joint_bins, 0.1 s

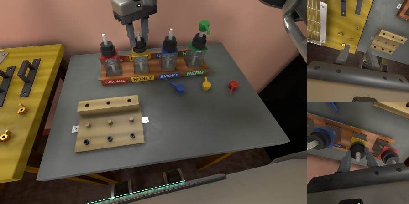R joints 100 13 -96 69 100 -91 -151, 524 -50 951, 1 -1 -100, -43 90 -1, 36. L joints 115 68 -83 113 112 -113 -128, 350 300 1072, 0 0 -100, 3 -100 0, 45. Torso joints 350. Base. Head -11 56. Camera 110 -14 1211, 55 -11 -83, -20 -98 0

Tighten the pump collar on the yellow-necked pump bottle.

128 128 128 128 128 128 168 69 128 128 128 128 128 128 128 104 128 128 128 128 128 128
